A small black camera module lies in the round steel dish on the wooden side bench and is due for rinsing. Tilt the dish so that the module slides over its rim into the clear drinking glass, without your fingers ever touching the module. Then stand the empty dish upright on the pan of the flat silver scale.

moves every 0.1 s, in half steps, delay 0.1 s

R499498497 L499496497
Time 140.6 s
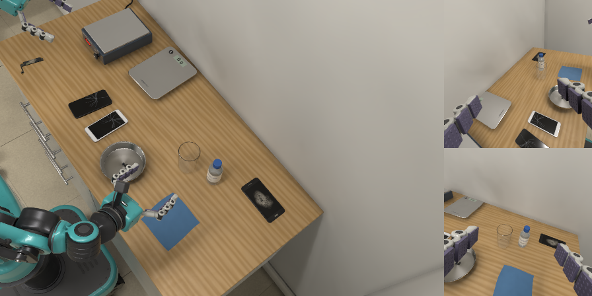C561 R492752355552542574581504441116e376667319 L418736466590539479479495402116e345663389

R499500497 L499500497
R499508497e500510500 L499508497e500512500
R498520499e500524500 L498520499e500524500
R498534499e497540501 L498532499e500538500
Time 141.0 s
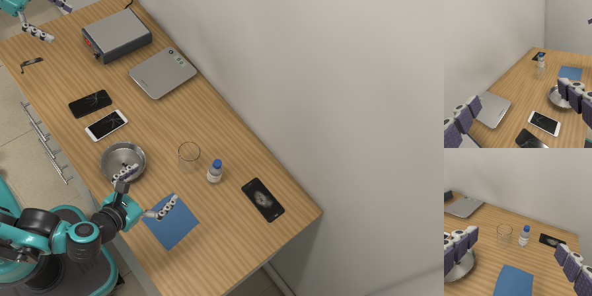C561 R492753355552542574581504441116e376668319 L418738466590539479479495402116e346665389

R498544499e503546499 L498544499e499546502
R498554496e513546498 L498554496e501550505
R499558497e518546497 L499558497e502550508
R499554497e513546498 L499554497e501550505
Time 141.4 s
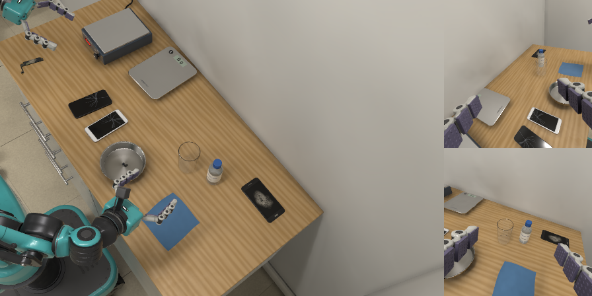C561 R492764355552542574581504441116e378676319 L418749466590539479479495402116e346674390

R498550499e505548499 L499550497e501550503
R497548498e503550499 L498548499e500550500
R497546498e498550499 L497544498e500550500
R499546497e503550499 L498546499e500550500
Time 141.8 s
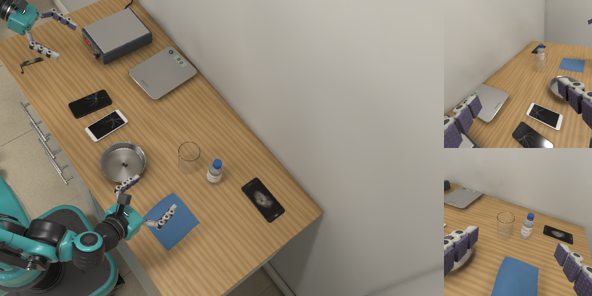C561 R492773355552542574581504441116e379685319 L418758466590539479479495402116e346682390

R499548497e503550499 L499548497e500550500
R499546497e500550500 L499546497e500550500
R498548499e503550499 L499546497e500550500
R498546499e503550499 L498546499e500550500
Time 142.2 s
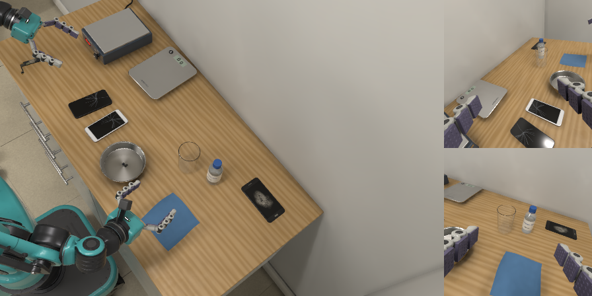C561 R492781355552542574581504441116e378694319 L418766466590539479479495402116e346691390

R498548499e503550499 L498548499e501550503
R499546497e500550500 L498546499e500550500
R499546497e500550500 L499544497e499550497
R499548497e503550499 L498546496e500550500
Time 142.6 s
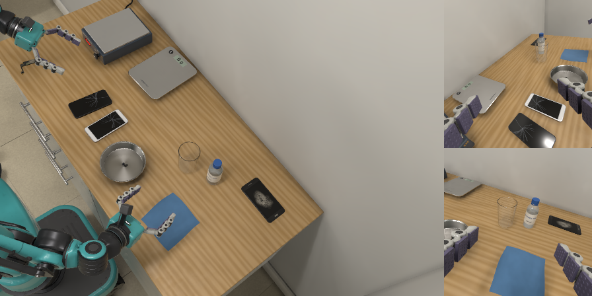C561 R492790355552542574581504441116e379703319 L418775466590539479479495402116e346700390

R499548497e503550499 L498548496e500550500
R498546499e500550500 L498548499e500550500
R498542499e496552500 L498544499e500550500
R498536499e483554502 L498536499e500550493
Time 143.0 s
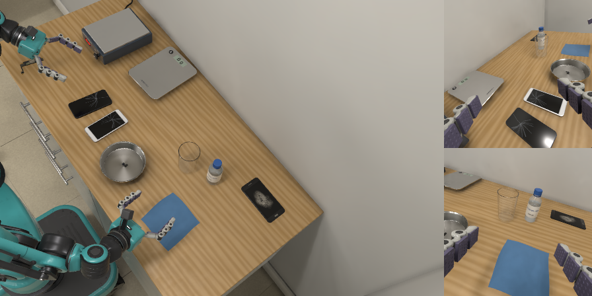C561 R492799355552542574581504441116e378712319 L418784466590539479479495402116e346709390

R499526497e485546503 L499524497e499540490
R499512497e490526501
L499502497
hold
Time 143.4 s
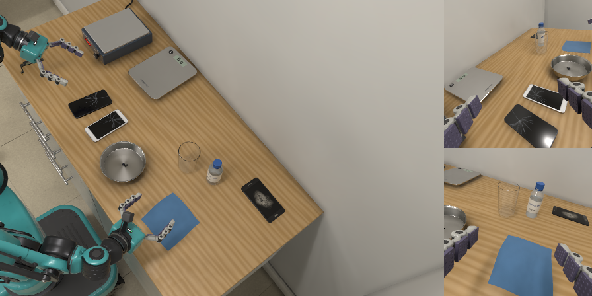C561 R492802355552542574581504441116e376718319 L418787466590539479479495402116e345714388

hold
hold
hold
R486498520497496498460
R474498545490492497460
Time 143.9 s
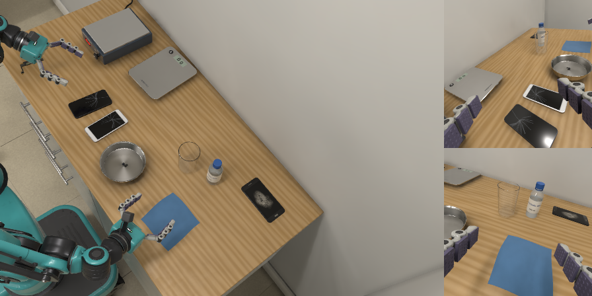C561 R492802356552542574581504441116e375718319 L418787466590539479479495402116e345714389

R454498571487488495460
R439494580483486493500
R426492584483484493460
R418488582482482492460
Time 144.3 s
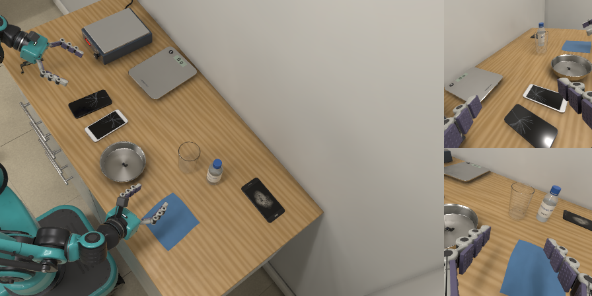C561 R482802370548548574585495448076e361724310 L418787466590539479479495402116e345714389

R409488577482480492462
R405486572482480492500
R399488566482480492500
R398490561480480491500
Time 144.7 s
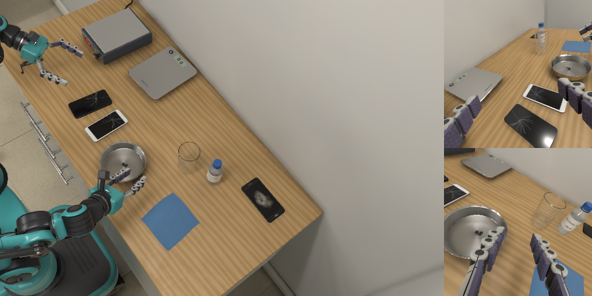C561 R468801382542554572590486458038e351735288 L418787466590539479479495402116e345714389

R393496556478478490500
R393502549477476489500
R401514539476474490500
R416524530476474490500
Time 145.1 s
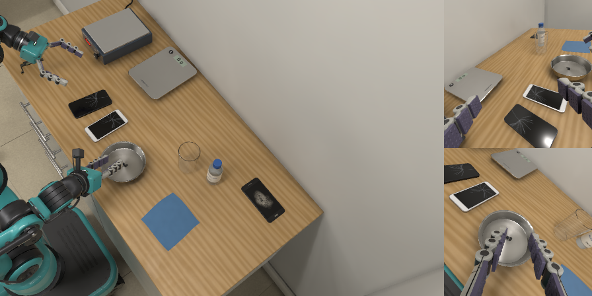C561 R448801393536564568593474475038e363741264 L418787465590539479479495402116e346714389

R438534519477476491500
R460536509481480493500
R478526501489488496500
R491512499494494499500
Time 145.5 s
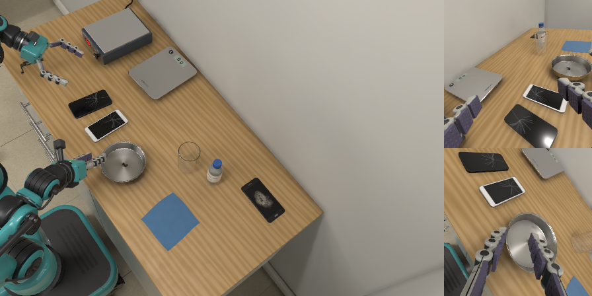C561 R439807396531570564594467490038e374738262 L418787466590539479479495402116e345714389

hold
hold
hold
hold
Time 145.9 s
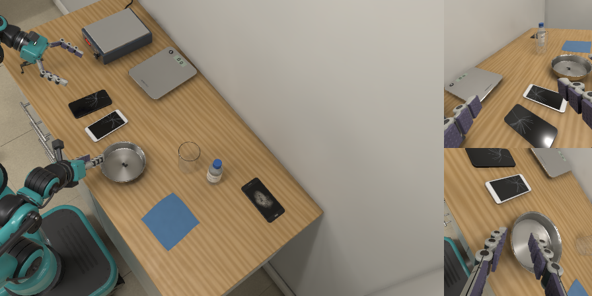C561 R439808396531571564594467491038e375737262 L418787466590539479479495402116e345714389

hold
R498494496
hold
hold
hold
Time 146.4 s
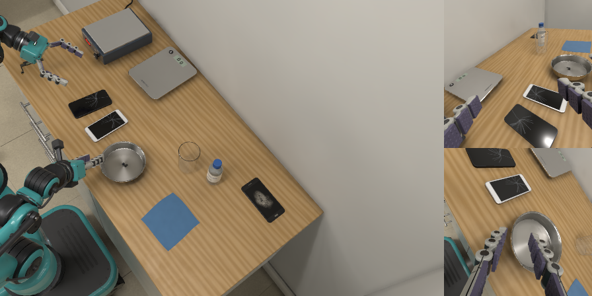C561 R439807395531571564594467491038e375738262 L418787466590539479479495402116e345714389

hold
R505522512
R509546524
R515564534
R515564534
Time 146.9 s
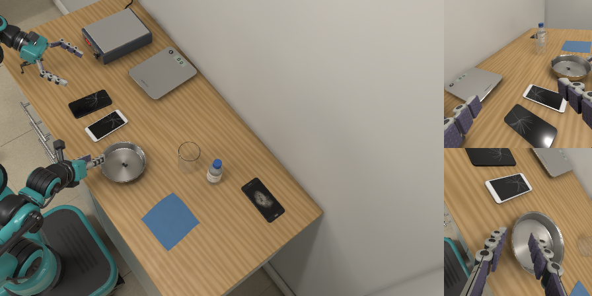C561 R440814399531570564594467491038e379730271 L418787465590539479479495402116e345714389

R513552526
R509538517
R503520506
hold
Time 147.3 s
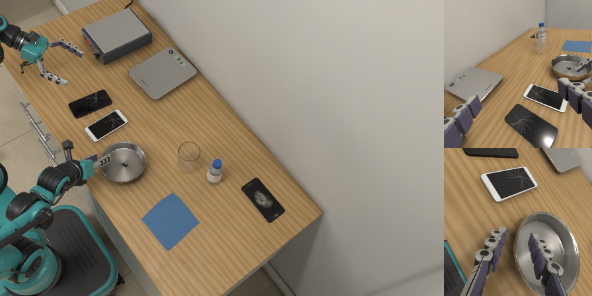C561 R442822403531570564594467491038e387720287 L418787466590539479479495402116e345714389

hold
hold
hold
R500498500500500500462
hold
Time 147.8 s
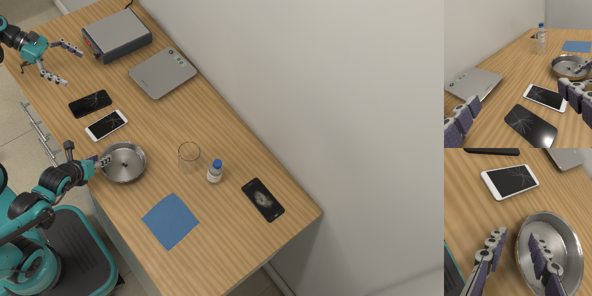C561 R442823403531571564594467491038e387720287 L418787466590539479479495402116e345714389

hold
R499496497
hold
hold
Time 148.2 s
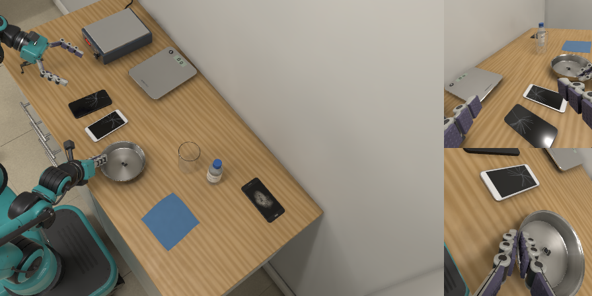C561 R443823403531571564594468491005e387720287 L418787466590539479479495402116e345714389

hold
R499490497
R499480497
R499468497
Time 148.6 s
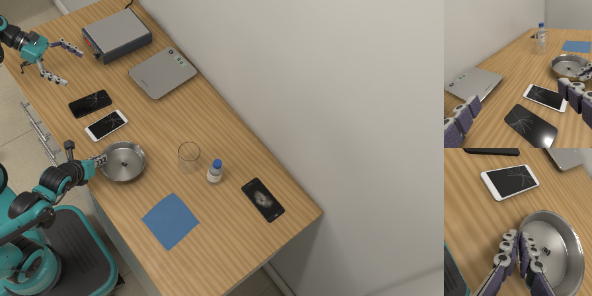C561 R442821403530571563594468491005e386721286 L418787466590539479479495402116e345714389

R499458497
R499452497
R499452497
R499466497
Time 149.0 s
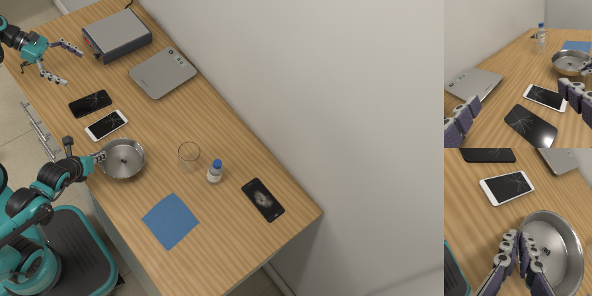C561 R442814403530571563594468491005e382725278 L418787466590539479479495402116e345714389

hold
R498492499
hold
hold
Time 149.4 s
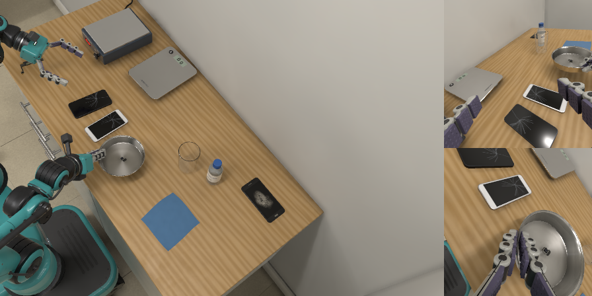C561 R442813403530571564594468491005e382726276 L418787466590539479479495402116e345714389

R514472504501498498500
R532448512501496498500
R559426523504494500500
R575422530509492505500
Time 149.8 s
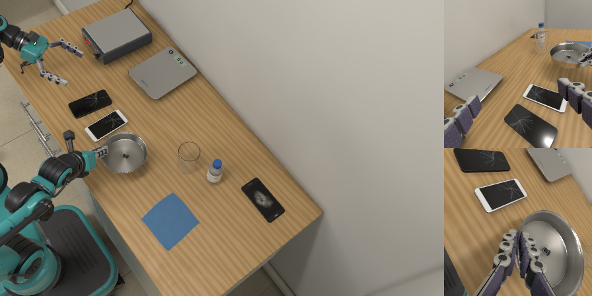C561 R447806405528571565595469493005e379725279 L418787465590539479479495402116e345714389

R577422531518494513500
R571424525525496521500
R562428517531498527500
R557432513534498529500
